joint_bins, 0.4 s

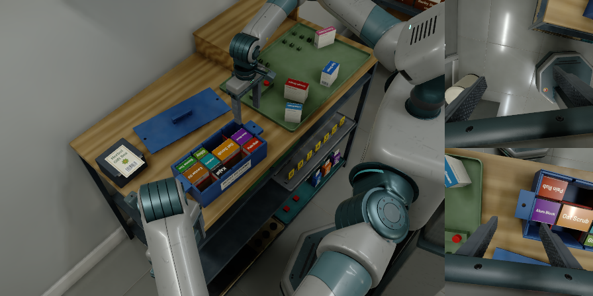R joints 100 33 -100 117 -84 82 -82, 520 -114 126, 0 1 -100, 26 97 0, 81. L joints 118 82 -90 126 -70 109 -128, 391 449 271, 0 0 -100, 9 -100 0, 128. Torso joints 651. Base. Camera 116 669 1087, 34 -51 -79, -88 -47 -8

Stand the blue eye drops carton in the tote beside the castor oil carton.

134 177 122 159 125 130 104 161 128 128 128 128 128 128 128 255 128 128 128 128
